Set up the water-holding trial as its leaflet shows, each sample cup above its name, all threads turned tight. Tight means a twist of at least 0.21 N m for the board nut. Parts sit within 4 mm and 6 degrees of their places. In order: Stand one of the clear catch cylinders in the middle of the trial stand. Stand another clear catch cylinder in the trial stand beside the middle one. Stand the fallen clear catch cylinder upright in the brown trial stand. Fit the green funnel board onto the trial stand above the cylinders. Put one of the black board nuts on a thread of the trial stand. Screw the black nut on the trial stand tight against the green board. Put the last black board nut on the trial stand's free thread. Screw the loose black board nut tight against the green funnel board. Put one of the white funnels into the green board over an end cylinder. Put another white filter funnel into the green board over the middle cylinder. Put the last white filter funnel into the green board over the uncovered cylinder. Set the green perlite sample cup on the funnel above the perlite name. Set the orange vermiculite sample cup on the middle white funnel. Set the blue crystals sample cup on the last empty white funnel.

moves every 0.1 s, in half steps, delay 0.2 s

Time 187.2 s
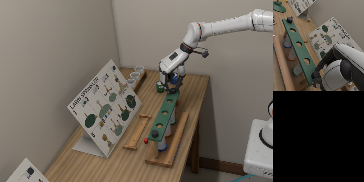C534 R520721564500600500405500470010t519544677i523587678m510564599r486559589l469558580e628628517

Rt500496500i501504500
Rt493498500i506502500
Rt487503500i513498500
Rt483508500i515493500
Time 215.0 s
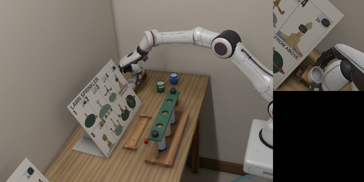C534 R464744620500600500402500519050t521531677i534602678m509602678r486557592l470556583e579663556

R501466499r500500496
R503452500r500501496l500501497
R504448499m500493498r500501496l500501497
R501446499
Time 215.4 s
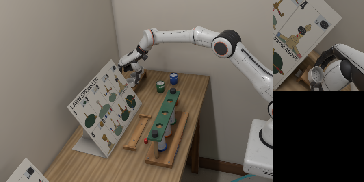C534 R464739620500600500402500519048t522531677i534601678m508601678r486557586l470557577e579662556

R501446499r499501496l500501497
R503434497
R506416494
R517402486r500502499
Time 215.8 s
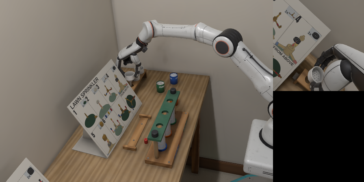C534 R465728620500600500402500519048t522531677i534601678m509601678r486558581l469559574e580661555

R532404472
R550418457
R566442445
R578466434
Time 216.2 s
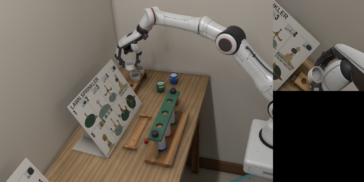C534 R468711618499600500402499519048t522531677i534601678m509601678r486560580l469559573e583656553

R581484428
R581496422
R578500417
R572500414
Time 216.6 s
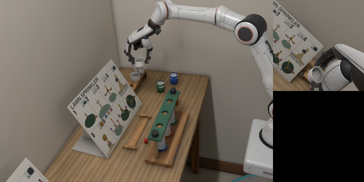C534 R486702603499600501402499519048t522531677i534601678m509601678r486560580l469559573e604636536

R566500407
R559500402
R552498398
R544500396
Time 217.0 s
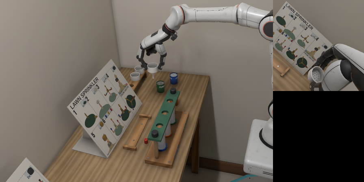C534 R499702587498600501402498519048t522531677i534601678m509601678r486560580l469559573e617630525

R540502392
R536506396
R532510403
R524522424
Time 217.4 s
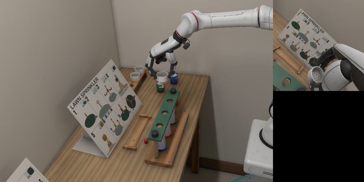C534 R510702565499600501402499519048t522531677i534601678m509601678r486560580l469559573e634628512

R514538456t500515497r499501499
R505546485
R501546496
R501536499
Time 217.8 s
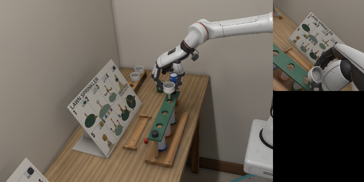C534 R516707549499600501402499519048t521531677i534601678m509601678r486560580l469559573e644628508

R501518501
R501504501
hold
hold
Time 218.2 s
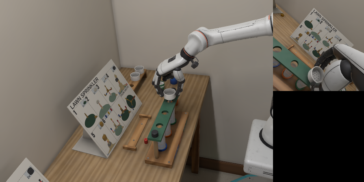C534 R516715548500600500402500519048t521531677i534601678m509601678r485561580l469559573e642628509

R503500500
R503504500
R504508499501500499500
R503510497
R501510499
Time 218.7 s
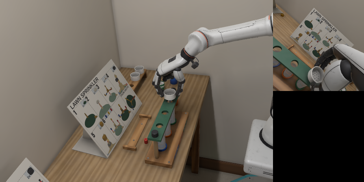C534 R516715548500600500402500519048t521531677i534601678m509601678r485561580l469559573e643628509

R501508501
R501508501
R503510500
R503512500
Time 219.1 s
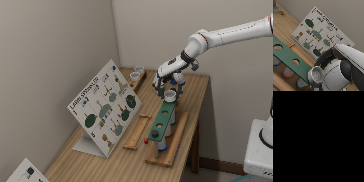C534 R516718548501600501402501519048t521531676i534601678m509601678r485561580l469559573e642628509

R503510500
R501508499
hold
hold
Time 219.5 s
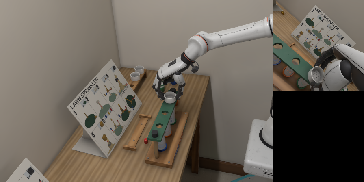C534 R516720548501600501402500519048t521531676i534601678m509601678r485561580l469559573e642628509

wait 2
Rt500512498i499493499m500494499
R501498501t500505499i500497499m500498499
Rt500499500i500501500m500501500
Rt500499500i500501500m500501500
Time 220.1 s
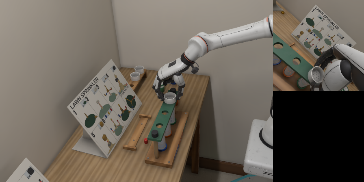C534 R516720548501600501402500519049t521531677i534601678m509602678r485561580l469559573e642628509

Rt500499500i500502500m500502500
Rt500498500i500502500m500502500
R503496500t500495500i500505500m500505500r500499501l500499501
R503492500t501493500i500507500m500507500r500499502l500499502
R500476500r500498509l501497507
